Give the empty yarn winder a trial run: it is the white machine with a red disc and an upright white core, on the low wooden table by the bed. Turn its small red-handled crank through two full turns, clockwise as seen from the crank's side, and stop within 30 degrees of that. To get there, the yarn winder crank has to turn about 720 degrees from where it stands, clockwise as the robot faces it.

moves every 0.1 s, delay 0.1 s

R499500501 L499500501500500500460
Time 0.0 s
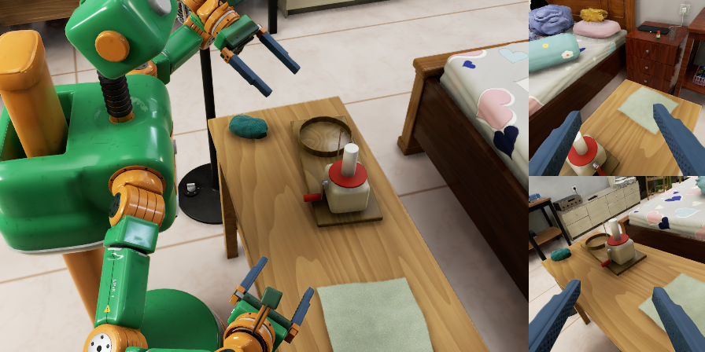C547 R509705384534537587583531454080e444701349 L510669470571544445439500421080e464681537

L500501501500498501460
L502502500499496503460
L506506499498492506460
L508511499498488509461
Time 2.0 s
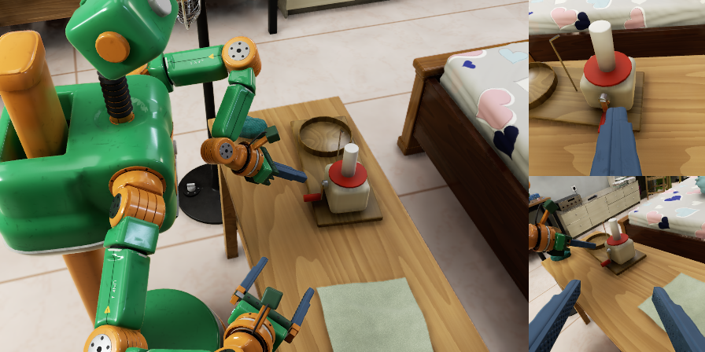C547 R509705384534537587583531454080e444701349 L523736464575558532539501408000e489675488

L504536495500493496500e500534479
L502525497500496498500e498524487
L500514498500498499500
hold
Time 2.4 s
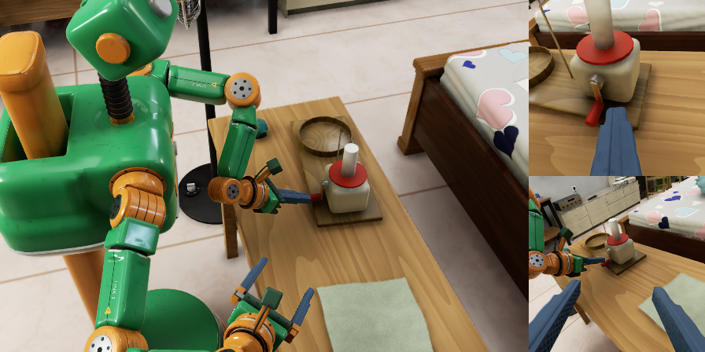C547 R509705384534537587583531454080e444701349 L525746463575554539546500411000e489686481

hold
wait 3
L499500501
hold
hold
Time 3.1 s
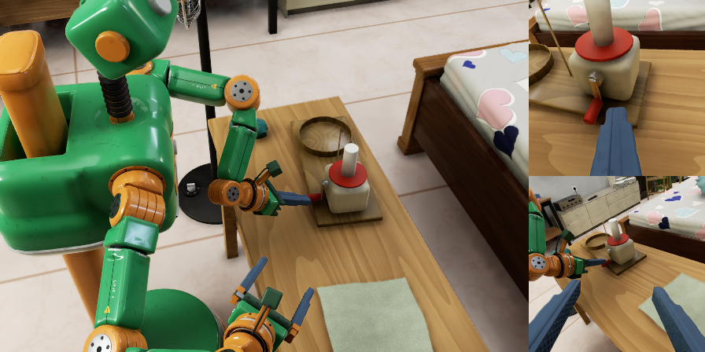C547 R509705384534537587583531454080e444701349 L525747462575554538546500411000e489686482

L508510503
L516521505
L511528509499500500500
L501530513
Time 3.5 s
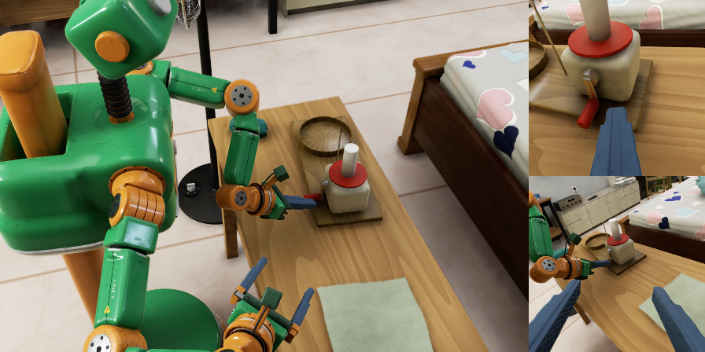C547 R509705384534537587583531454080e444701349 L529753464575554539546500411000e488689482

L495526518e497521514
L493519524
L492510531
L493502535
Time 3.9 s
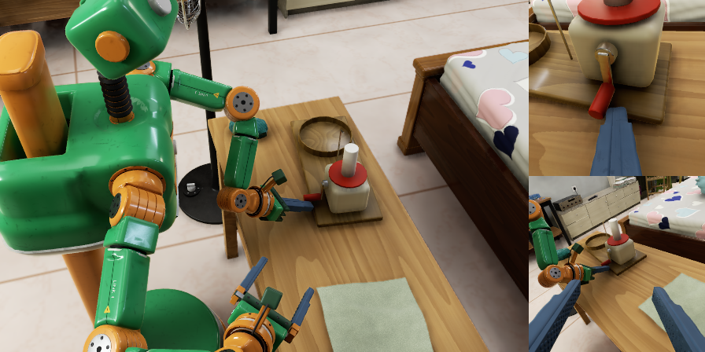C547 R509705384534537587583531454080e444701349 L528763474575554538545499411000e487696490

L493492536
R499499501 L494482533
L495472525
L497465516
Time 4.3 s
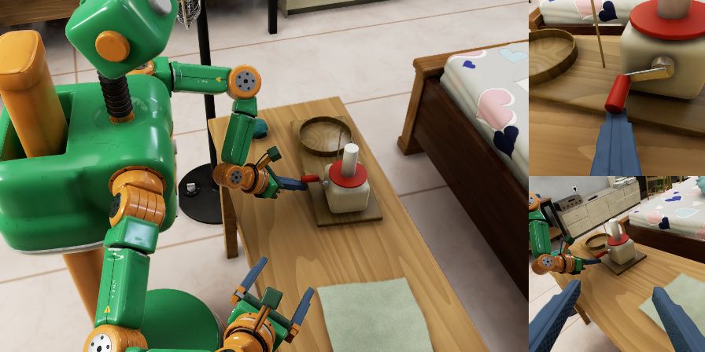C547 R509705384534537587583531454080e444701349 L525758487575555537545499411000e488692500

Re499500500 L500460504e500468508
L503459495
L506465484
L508472474e503481478
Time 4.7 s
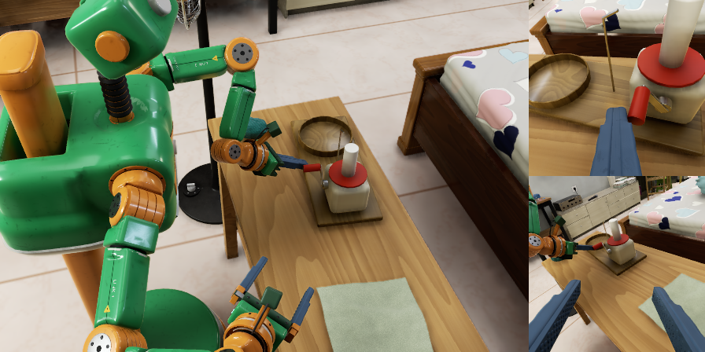C547 R509705384534537587583531454080e444701349 L526740486574555538546500411000e487677504

L509484466
L509496463
L507510464
L505522468
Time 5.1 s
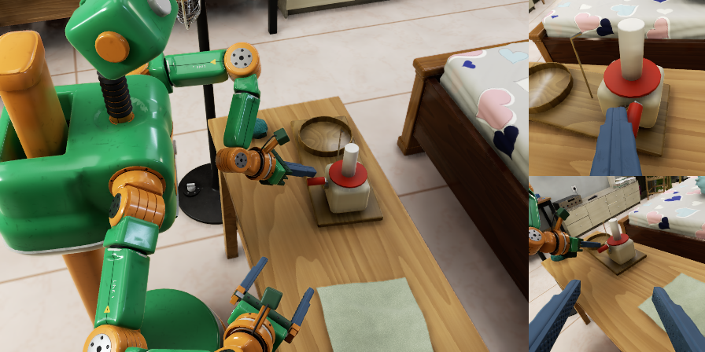C547 R509705384534537587583531454080e444701349 L529737473574555539547500412000e489675494

L502532476
L500538485
L498539497
L495538509
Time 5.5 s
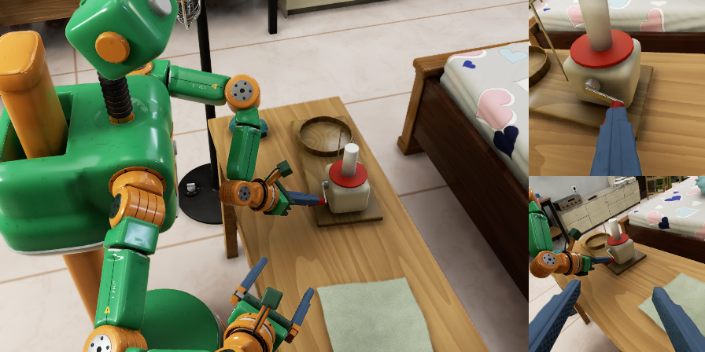C547 R509705384534537587583531454080e444701349 L530753464574554539547500411000e488690482

L493531520
L492523529
L491513535
L492501537
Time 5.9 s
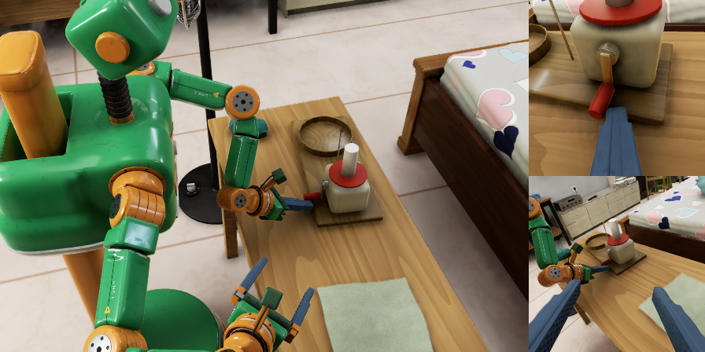C547 R509705384534537587583531454080e444701349 L528763473575554538545499411000e488695486

L493489536
L494479531e499483533
L495469522e498479528
L497462513
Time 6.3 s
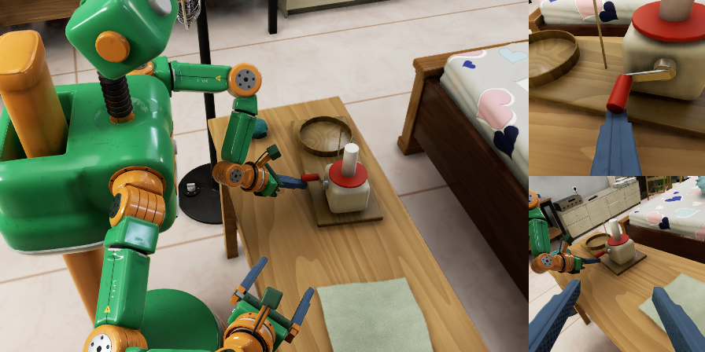C547 R509705384534537587583531454080e444701349 L525757487575555537545499411000e488690499

L501460501
L505461492
L507467481e502477487
L508475472e504483476
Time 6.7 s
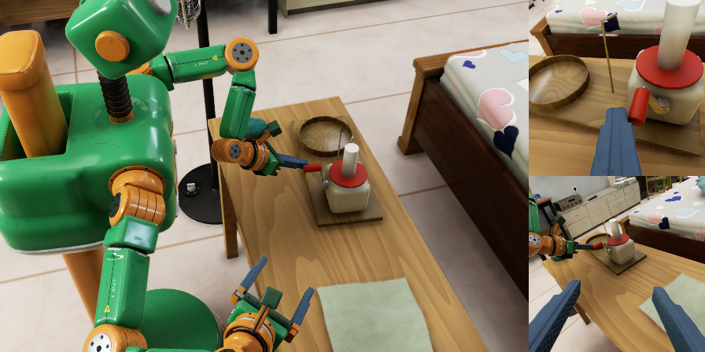C547 R509705384534537587583531454080e444701349 L526740485574555538546500411000e488676503

L509487465e505495469
L508499462
L507514464
L505525470
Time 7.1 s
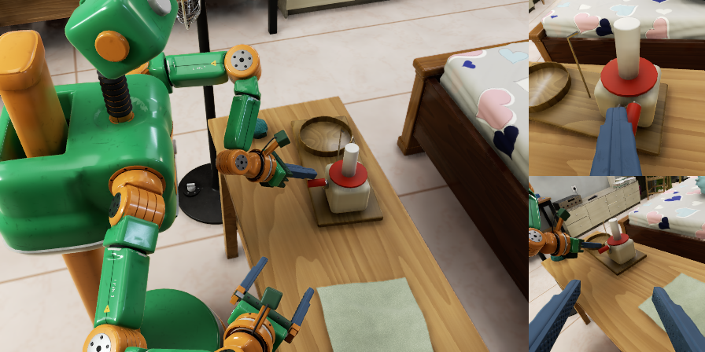C547 R509705384534537587583531454080e444701349 L530739470574555539547500412000e489678489

L502534479
L499539490
L496540502
L494536512
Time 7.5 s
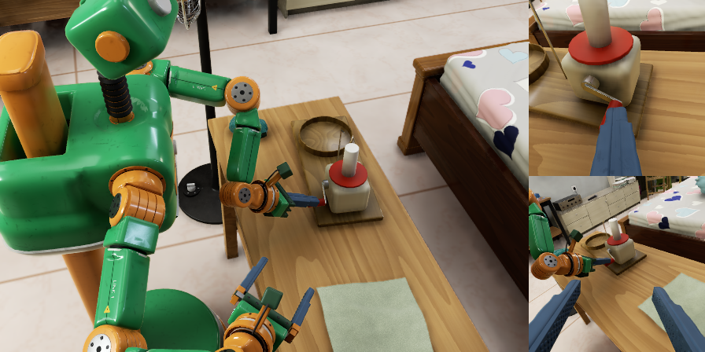C547 R509705384534537587583531454080e444701349 L530754465575554539546500411000e488690482

L493528519
L491518522
L479506513
L469495502
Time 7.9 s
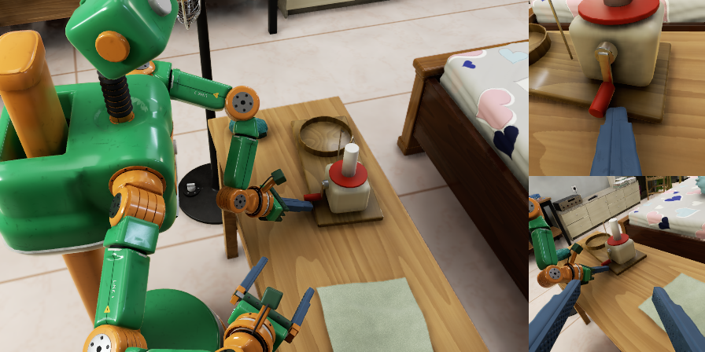C547 R509705384534537587583531454080e444701349 L527762472575554538546499411000e488695485

L477493498
L491497499
hold
hold
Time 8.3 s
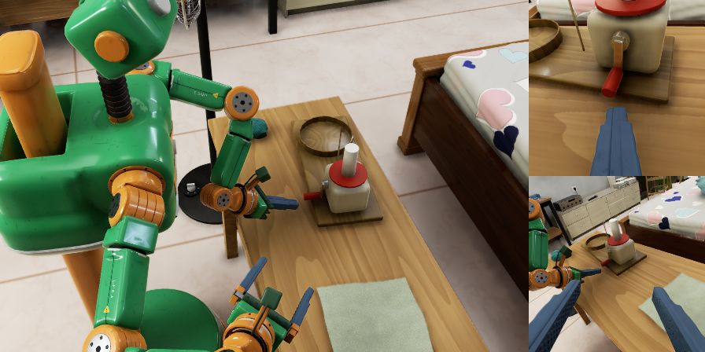C547 R509705384534537587583531454080e444701349 L520761471575555538546499411000e488695486

L484485498500500500540
L470469496500500500540
L470459496501500500540e503480492
L478458498501500500540e503468487
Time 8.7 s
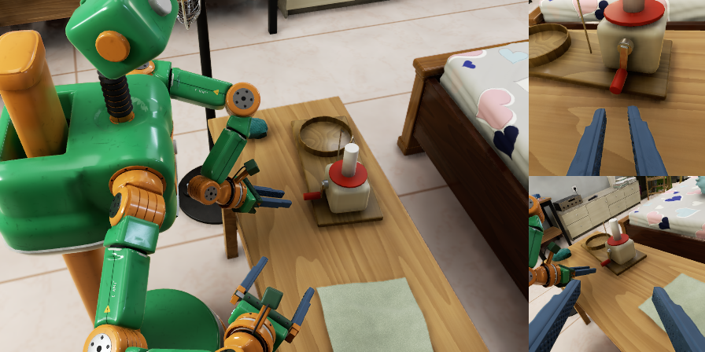C547 R508705384534537587583531454080e444701349 L510750470574555537545499411041e488691485

L488473500501500499538e501474487
L495490501501499499500
hold
hold
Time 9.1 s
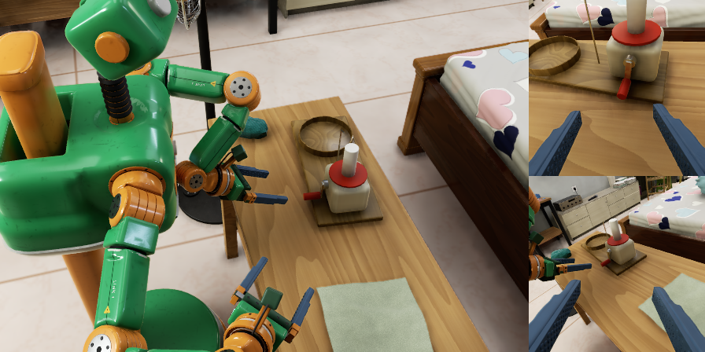C547 R509705384534537587583531454080e444701349 L507743469574555538546500411079e489684482

hold
hold
hold
hold
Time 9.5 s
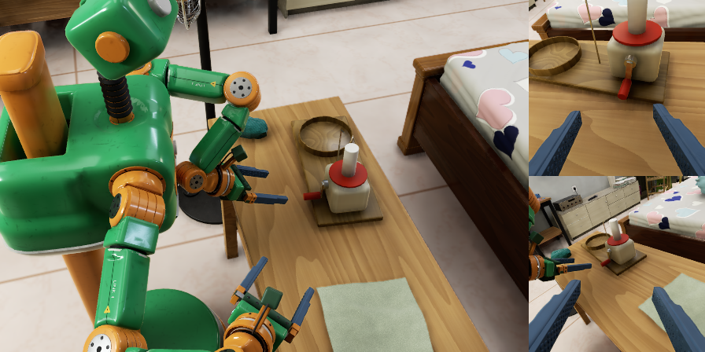C547 R509705384534537587583531454080e444701349 L507743469574555538546500411079e489684482

hold
hold
hold
hold
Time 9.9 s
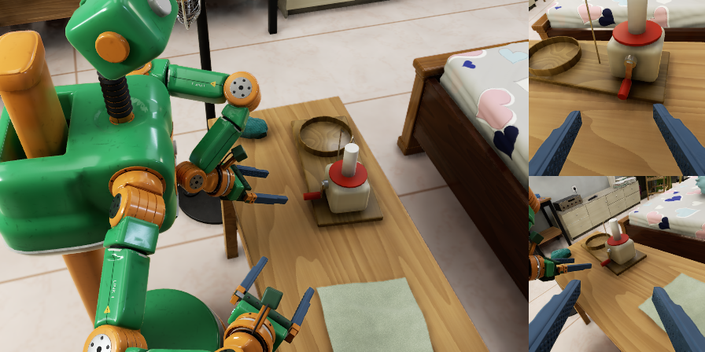C547 R509705384534537587583531454080e444701349 L507743469574555538546500411079e489684482

done
